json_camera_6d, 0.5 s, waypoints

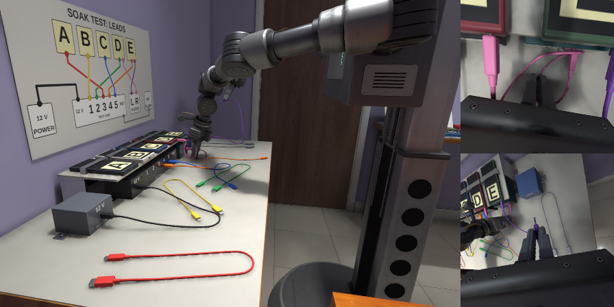R -17 -256 1194, -45 89 4, 15 3 99, 8. L -142 7 1036, -26 90 35, 31 -27 91, 6. Base. Camera 321, 2 -96 -29
{"right": {"position": [-0.017, -0.256, 1.194], "rotation": [-0.882, -0.447, 0.151, 0.152, 0.034, 0.988], "gripper": 0.008}, "left": {"position": [-0.142, 0.007, 1.036], "rotation": [-0.915, -0.347, 0.205, 0.306, -0.269, 0.913], "gripper": 0.006}, "base": [0.000, 0.000, 0.000]}

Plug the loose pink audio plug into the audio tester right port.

{"right": {"position": [-0.017, -0.256, 1.194], "rotation": [-0.880, -0.452, 0.147, 0.151, 0.027, 0.988], "gripper": 0.000}, "left": {"position": [-0.136, 0.004, 1.036], "rotation": [-0.915, -0.347, 0.205, 0.307, -0.270, 0.913], "gripper": 0.005}, "base": [0.000, 0.000, 0.001]}
